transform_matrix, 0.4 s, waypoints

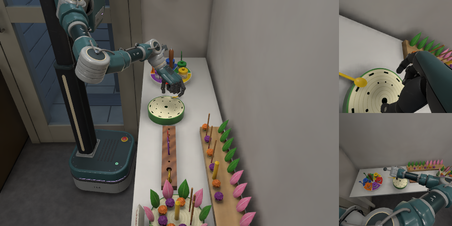R 480 -212 105, -2 -6 -100, 94 -33 0, 45, tips 15 4 124, 15 83 118, 6 44 74, -10 40 66, -21 39 59. Base. Camera 560 -1229 841, -7 76 -64, 99 10 2
matrix: 0.332 0.943 -0.017 0.480 0.942 -0.332 -0.057 -0.212 -0.060 0.003 -0.998 0.105; gripper: 0.045; thumb: 0.015 0.004 0.124; index: 0.015 0.083 0.118; middle: 0.006 0.044 0.074; ring: -0.010 0.040 0.066; little: -0.021 0.039 0.059
base: 0.000 0.000 0.000

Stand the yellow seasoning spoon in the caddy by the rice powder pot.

matrix: 0.336 0.941 -0.047 0.491 0.933 -0.340 -0.119 -0.166 -0.128 -0.004 -0.992 0.088; gripper: 0.022; thumb: 0.017 0.021 0.106; index: 0.017 0.067 0.108
base: 0.000 -0.001 0.000
